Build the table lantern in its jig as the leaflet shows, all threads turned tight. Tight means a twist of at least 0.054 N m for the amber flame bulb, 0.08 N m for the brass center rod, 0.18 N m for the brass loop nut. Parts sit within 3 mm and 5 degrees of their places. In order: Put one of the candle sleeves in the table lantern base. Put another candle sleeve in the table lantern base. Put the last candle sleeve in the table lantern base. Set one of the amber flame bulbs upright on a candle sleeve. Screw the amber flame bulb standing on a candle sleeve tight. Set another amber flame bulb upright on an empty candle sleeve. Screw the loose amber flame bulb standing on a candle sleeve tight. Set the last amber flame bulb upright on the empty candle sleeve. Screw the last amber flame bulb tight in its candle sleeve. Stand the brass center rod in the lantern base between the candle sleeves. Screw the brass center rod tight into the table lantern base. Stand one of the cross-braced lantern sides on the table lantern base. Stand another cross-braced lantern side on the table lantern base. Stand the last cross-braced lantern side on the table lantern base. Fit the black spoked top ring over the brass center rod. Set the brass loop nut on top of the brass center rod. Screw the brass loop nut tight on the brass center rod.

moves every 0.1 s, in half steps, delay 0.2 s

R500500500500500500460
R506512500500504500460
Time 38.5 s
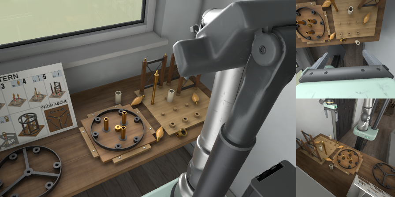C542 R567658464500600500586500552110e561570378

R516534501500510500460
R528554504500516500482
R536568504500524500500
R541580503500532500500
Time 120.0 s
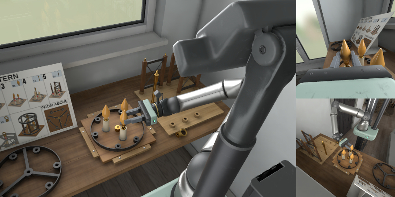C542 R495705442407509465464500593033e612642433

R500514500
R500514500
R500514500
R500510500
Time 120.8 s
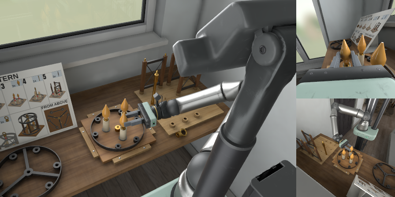C542 R495709442407508465464500593033e612645434

hold
hold
hold
R500500500500500500512
hold
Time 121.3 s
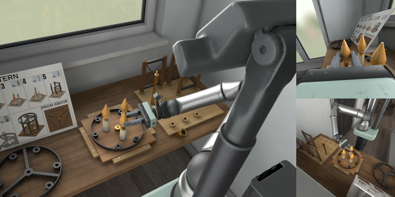C542 R495709442407509464464500593033e612645434

hold
hold
R500502500501500496500
R500504500507500483500
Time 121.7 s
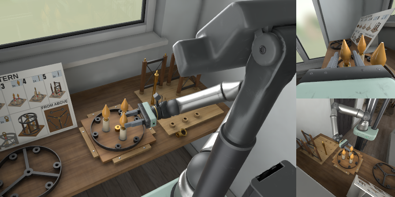C542 R495709442407508464464500593045e612645434

R500504500513500470500
R498502499516498461500
R498502499517500455500
R498502499518500451500
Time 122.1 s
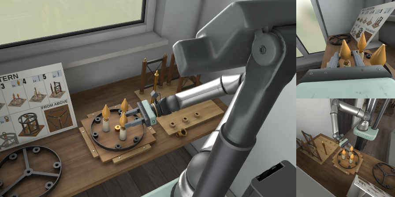C542 R495710442411530466464500593045e606631433

R501504498518500451500
R498504499518500453500
R500504500518500453500
R502504501518500451500
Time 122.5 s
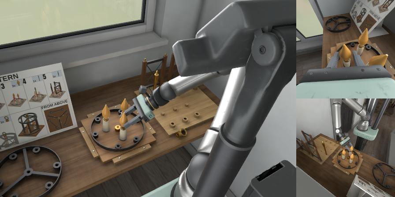C542 R495710442428563472464500593045e588606426

R502502501518498451500
R502502501518490453500
R501502502519482456500
R501502502521474456500
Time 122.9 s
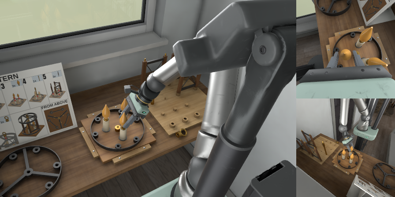C542 R495711442456588481461500592045e562588415

R502502501523468457500
R504502501526464460500
R504502501524456467500
R504502501519436478500
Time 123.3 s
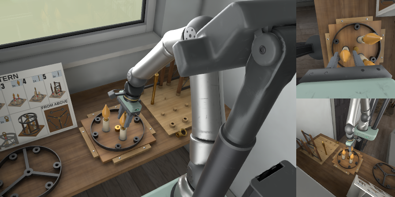C542 R496711442489599493441499581045e542583405

R502502501512420489500
R502502499505412497500
R500502500500408500500
R500502500500408500500
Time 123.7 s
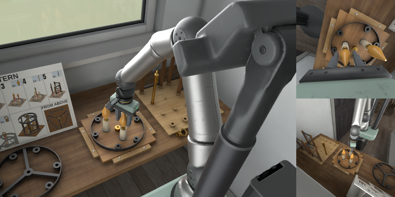C542 R496712442500600500407500537045e539583404

R500500500500408500500e519504514
R500500500500410500500
R500500500500414500500
R500500500500426500500
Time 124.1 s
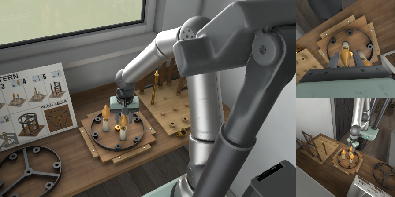C542 R496712443500600500405500468045e544584408

R501500498500446500500
R500500500500472500500
R500500500500492500480
hold
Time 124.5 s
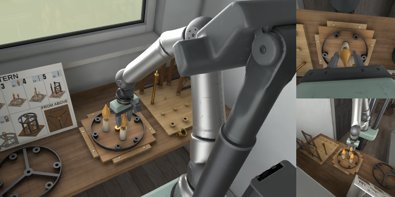C542 R496712442500600500426500432045e547586410

hold
hold
hold
hold
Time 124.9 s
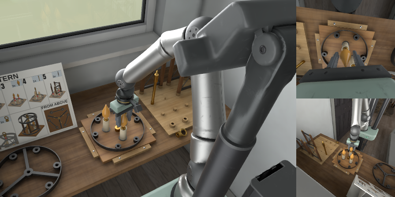C542 R496712442500600500426500432044e547586410

R500500500
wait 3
R500500500500528500500
R500500500500558500500
R500500500500582500500
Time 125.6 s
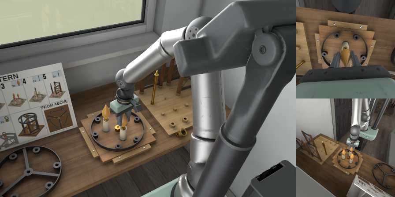C542 R496712442500600500421500439033e547585410

R500500500500598500500
R500500500500604500500
R500500500500604500500
R500500500500606500500
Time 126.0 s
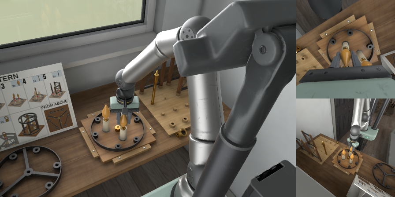C542 R496712442500600500400500504033e542584406

R500500500500606500500
R500500500500604500500
R500500500500604500500
R500500500500606500500
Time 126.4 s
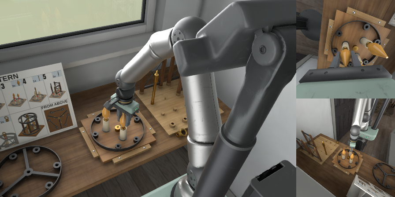C542 R496712442500600500433500574033e536583401

R498500499500606500500
R498500499500604500500
R500500500500604500500e471500479
R499500502500604500500
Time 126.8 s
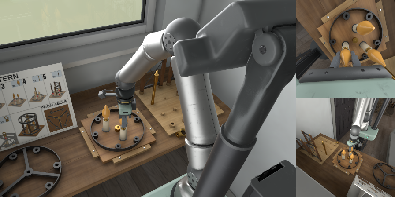C542 R496712442500600500507500600033e530582397

R499500502500604500500
R499500502502606501500
R499500502502606501500
R499500502500604500500
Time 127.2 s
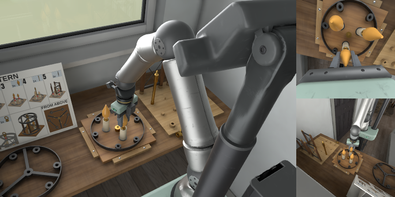C542 R496712442501600500576500565033e524583393

R499500502500604500500
R499500502502606501500
R499500502502606501500
R499500502500604500500
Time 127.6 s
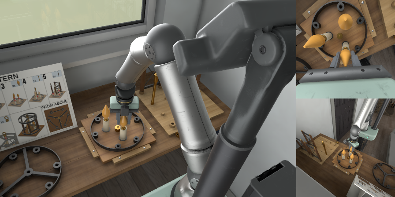C542 R496712442500600500599500490033e519584389

R499500502500604500500
R499500502502606501500e465512475
R499500502502606501500
R500500500500604500500
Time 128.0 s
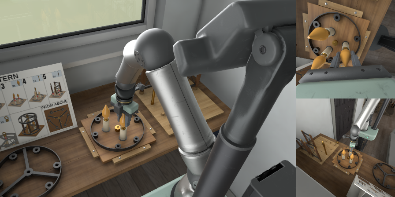C542 R496712442500600500562500422033e512586385

R500500500500604500500
R500500500502606501500
R500500500500606500500
R500500500500604500500
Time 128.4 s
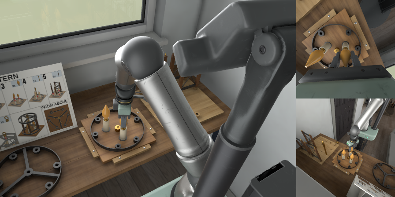C542 R496712442500600500487500401033e505589380

R500500500500602500500
R500500500500588500500
R500500500500568500500
R500500500500538500500e481514488
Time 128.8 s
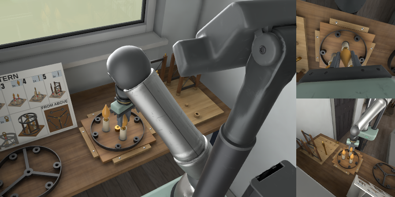C542 R496712442500600500423500436033e498593375

R500500500500512500511
R500500500500502500500
R500500500
hold
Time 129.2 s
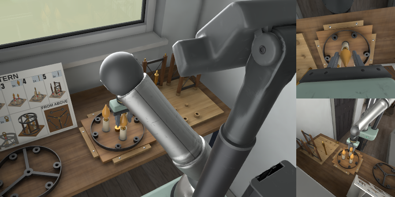C542 R496712442500600500413500451044e496595374

R500500500500494500500
R500500500500472500500
R500500500500446500500
R500500500500420500500
R500500500500402500500
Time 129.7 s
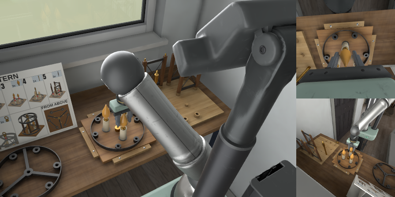C542 R496712442500600500421500438044e498593375

R502500501500396500500
R502500501500394500500
R500500500500394500500
R500500500500394500500
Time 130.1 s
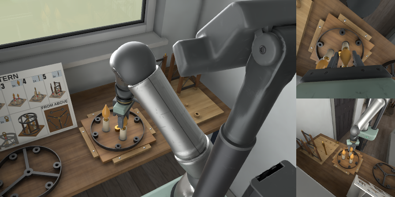C542 R496712443500600500483500401044e506589380

R500498500500396500500
R500500500500396500500
R500500500500394500500
R500500500500394500500
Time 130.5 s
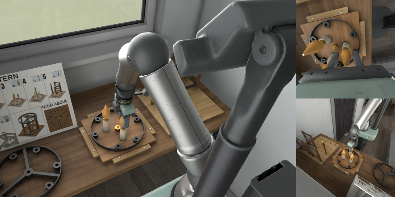C542 R496712442500600500559500419044e513586385

R500500500500396500500
R500500500500396500500
R500500500500396500500
R500500500500394500500
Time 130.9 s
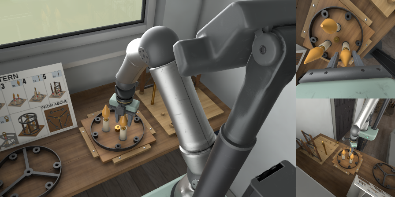C542 R496712443500600500599500486044e519584390

R500500500500394500500
R500500500500394500500
R500500500500396500500
R500500500500396500500e519498514
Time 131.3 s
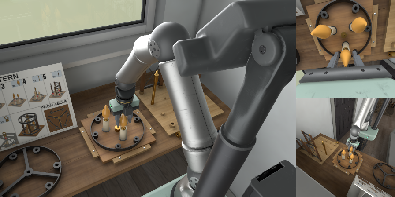C542 R496712443500600500579500562044e525583394

R500500500500394500500
R501500498500394500500
R502500501500396500500
R500500500500396500500
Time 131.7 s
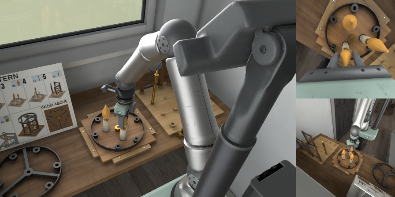C542 R496712442500600500510500600044e530583398

R498500499500394500500
R500500500500394500500
R500500500500396500500
R500500500500396500500
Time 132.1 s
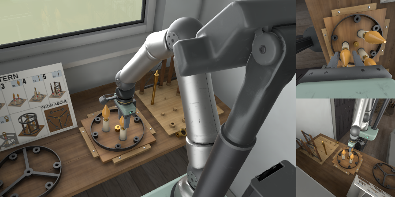C542 R496712442500600500435500576044e536583402

R500500500500394500500
R500500500500394500500
R500500500500396500500
R500500500500398500500
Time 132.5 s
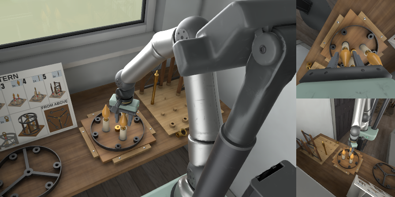C542 R496712442500600500400500507044e542584407

R500500500500412500500
R500500500500432500500e516506511
R500502500499462502500
R500502500499486502500
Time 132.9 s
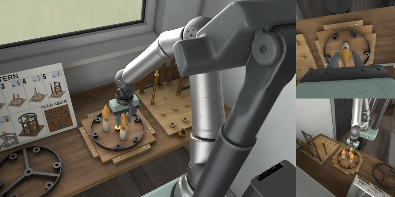C542 R496712442500600500420500440044e547586411

R500500500500498500500
hold
hold
R500500500500500500481
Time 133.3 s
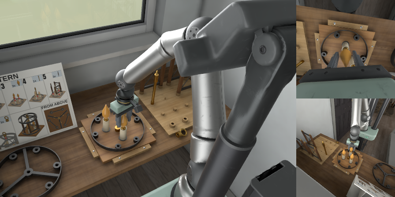C542 R496712442500600500427500431044e548586411

hold
hold
hold
hold
